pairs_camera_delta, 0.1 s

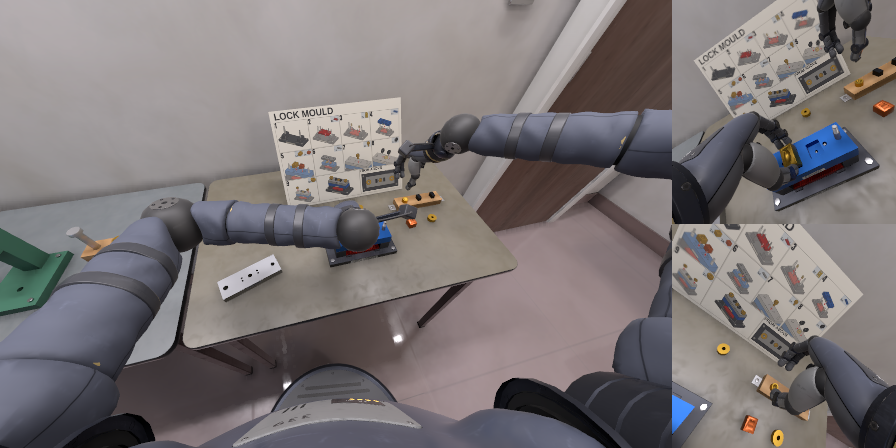R 199 -126 649, 0 63 77, -28 -74 61, 37, tips 15 22 124, 23 74 125, 6 75 125, -10 40 65, -21 39 59. L 48 15 594, 13 49 86, 25 82 -51, 31, tips 16 -23 124, 24 -68 125, 7 -69 125, -10 -43 56, -22 -41 51. Camera 564, 0 -63 -77

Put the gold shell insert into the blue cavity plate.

R: position x=+0 y=+0 z=+0 grip=-4 thumb thumb_x=+0 thumb_y=+6 thumb_z=-1 index index_x=+0 index_y=-5 index_z=+0 middle middle_x=+0 middle_y=-5 middle_z=-1 ring ring_x=+0 ring_y=+0 ring_z=+0 little little_x=+1 little_y=+0 little_z=+0 | L: position x=-1 y=+2 z=-1 rotation rx=-2.0 ry=-1.4 rz=+1.1 grip=-15 thumb thumb_x=+1 thumb_y=-22 thumb_z=-6 index index_x=-1 index_y=+12 index_z=-3 middle middle_x=+0 middle_y=+9 middle_z=-3 ring ring_x=+0 ring_y=+0 ring_z=+0 little little_x=+0 little_y=+0 little_z=+0
